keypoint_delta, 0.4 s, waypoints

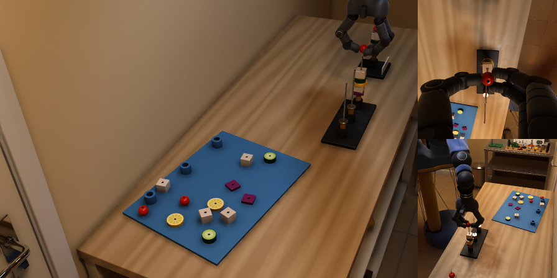R 385 698 1353, 0 100 0, 88 0 -48, 14, tips 0 -21 158, 15 17 160, -15 13 160. Base. Camera 897, -5 58 81, 100 8 0

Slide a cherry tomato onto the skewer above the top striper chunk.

R499505499503500498495500502t500502499i500498499m500498499 B500500500
